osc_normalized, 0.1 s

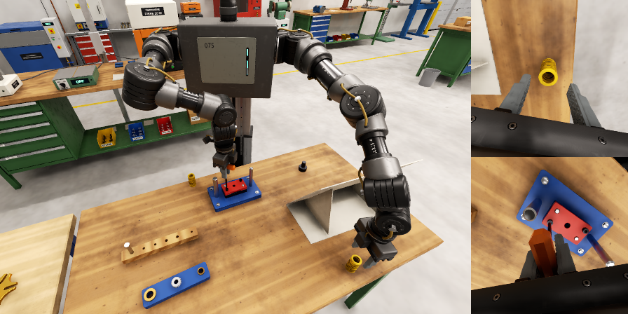R 371 12 1013, 0 0 -100, -96 28 0, 17. L 631 472 951, 0 -1 -100, 98 21 0, 55. Base. Camera 987 121 1624, -76 -8 -64, -10 99 -1

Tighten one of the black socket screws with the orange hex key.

[0.000, -0.002, 0.000, 0.000, 0.000, 0.327, 1.00, 0.000, 0.000, 0.000, 0.000, 0.000, 0.000, 0.00, 0.000, 0.000, 0.000]
